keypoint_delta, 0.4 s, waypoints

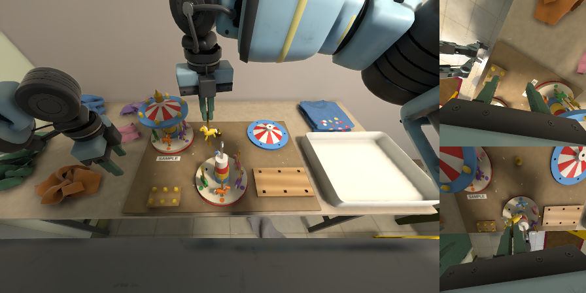R -32 248 303, -1 100 -2, 98 1 20, 5. L -282 349 223, 1 100 -1, -29 1 96, 58. Base. Head 0 51. Camera 535, 0 78 62, 100 0 0

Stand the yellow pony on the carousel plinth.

R483591484509499493490499509 L500500500501501499501500499
